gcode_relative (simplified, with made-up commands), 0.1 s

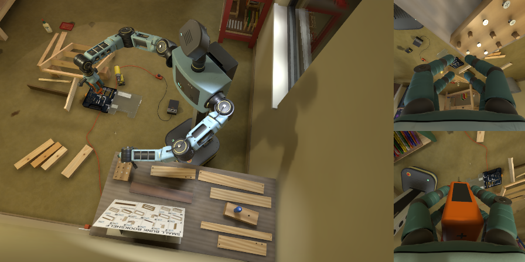R 473 -437 232, 0 -2 -100, 34 -94 2, 34, tips 19 -23 130, 19 27 131, -19 24 131, -19 -25 131. L 554 -5 93, -2 -38 -93, 100 -4 -1, 18, tips 19 17 131, 19 -17 131, -19 -17 131, -19 17 131. Base. Camera 577 520 1441, -31 -27 -91, -78 63 8

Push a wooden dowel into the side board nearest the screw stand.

T1 G91 G1 X0.0 Y0.0 Z0.0 A0.0 B0.0 C0.0 S18.9
T2 G91 G1 X0.0 Y0.0 Z0.0 A0.0 B0.0 C0.0 S18.1
